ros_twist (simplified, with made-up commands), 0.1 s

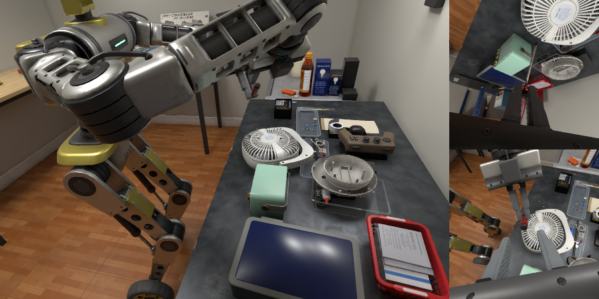R 484 -168 1084, -15 70 -70, 95 30 9, 39. L 463 -77 1004, 26 -58 -77, 95 30 9, 9. Base. Camera 420 -721 1271, -6 82 -57, 100 1 -8

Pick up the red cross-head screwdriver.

right_twist: {linear: {x: 0.000, y: 0.000, z: 0.000}, angular: {x: 0.00, y: 0.00, z: 0.00}}
right_gripper: {position: 0.039}
left_twist: {linear: {x: 0.000, y: 0.000, z: 0.000}, angular: {x: 0.00, y: 0.00, z: 0.00}}
left_gripper: {position: 0.000}
cmd_vel: {linear: {x: 0.075, y: 0.000}, angular: {z: 0.49}}
